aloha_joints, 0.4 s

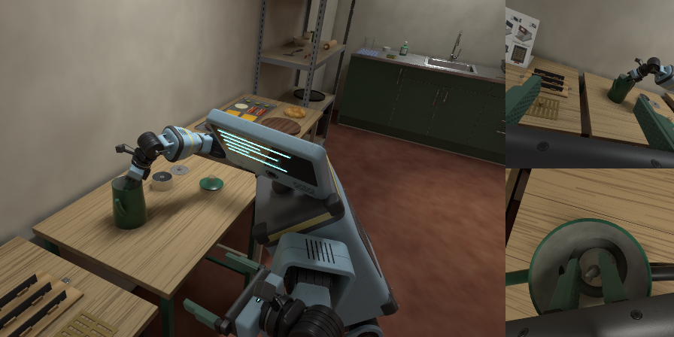R joints 127 33 -77 82 -108 83 42, 690 -190 941, 47 5 -88, 11 -99 0, 22. L joints 42 62 76 128 -64 88 16, 304 424 1185, 84 -53 -12, -51 -84 16, 110. Torso joints 295. Base. Camera 265 888 1699, -2 -87 -50, -100 -3 9
[0.727, 1.085, 1.327, 2.226, -1.123, 1.537, 0.280, 1.00, 2.213, 0.574, -1.352, 1.432, -1.893, 1.455, 0.735, 0.20, 0.295, 0.000, 0.000, 0.000]

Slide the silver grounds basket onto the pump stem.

[0.728, 1.084, 1.328, 2.225, -1.123, 1.538, 0.279, 1.00, 2.254, 0.559, -1.333, 1.402, -1.867, 1.496, 0.715, 0.20, 0.295, 0.000, 0.000, 0.000]
